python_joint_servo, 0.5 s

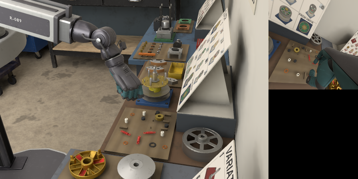R joints 18 78 22 -10 -53 23, 586 -186 125, -13 11 -99, 79 -59 -17, 7, tips 17 29 103, 18 66 105, 6 36 87, -8 32 78, -18 32 71. Torso joints 702. Base. Camera 625 -1052 660, -2 87 -50, 100 0 -4
arm.servo_j([0.318, 1.368, 0.022, -0.182, -0.922, 0.408])
arm.gripper.move(0.007)
arm.move_thumb(0.017, 0.029, 0.103)
arm.move_index(0.018, 0.066, 0.105)
arm.move_middle(0.006, 0.036, 0.087)
arm.move_ring(-0.008, 0.032, 0.078)
arm.move_little(-0.018, 0.032, 0.071)
torso.move(0.702)
base.move(0.000, 0.000, 0.000)

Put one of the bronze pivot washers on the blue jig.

arm.servo_j([0.069, 1.214, 0.041, -0.618, -1.033, 1.430])
arm.move_ring(-0.009, 0.031, 0.078)
arm.move_little(-0.018, 0.033, 0.070)
